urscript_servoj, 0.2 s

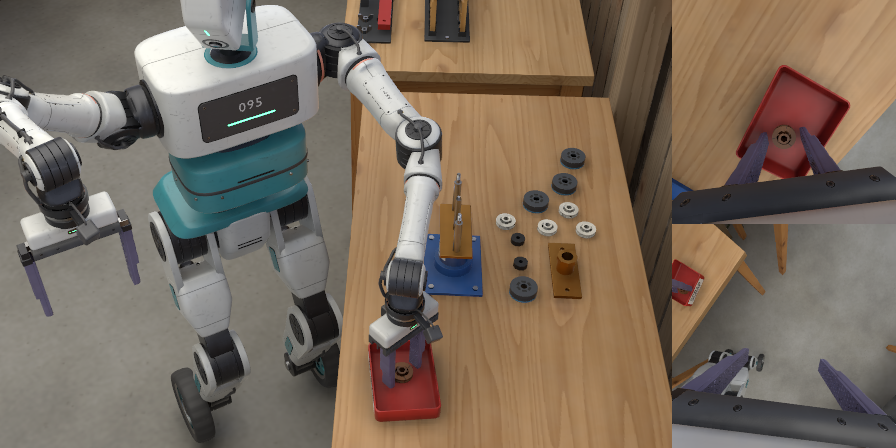R joints -31 138 40 66 127 -104 10, 472 -407 1193, 0 0 -100, 0 -100 0, 128. L joints 85 5 -98 43 -88 81 52, 604 83 837, 0 0 -100, 23 -97 0, 58. Torso joints 346. Camera 1532 -491 2301, -64 31 -70, 45 89 -2
servoj([-0.5397, 2.4048, 0.7062, 1.1482, 2.2205, -1.8184, 0.1691]) # right
rq_move(0) # right
servoj([1.4873, 0.0923, -1.7021, 0.7571, -1.5285, 1.4166, 0.9034]) # left
rq_move(139) # left
set_torso([0.346])

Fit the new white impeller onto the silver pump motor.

servoj([1.4965, 0.0961, -1.6993, 0.7650, -1.5256, 1.4253, 0.9072]) # left
